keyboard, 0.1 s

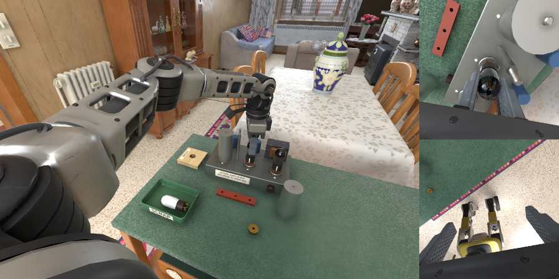R 348 44 28, 0 100 0, 70 0 -71, 110. L 139 399 523, 0 100 0, 10 0 100, 30. Base. Head 45 35. Camera 1301, 0 57 82, 100 0 0

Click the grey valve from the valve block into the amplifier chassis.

L> z40
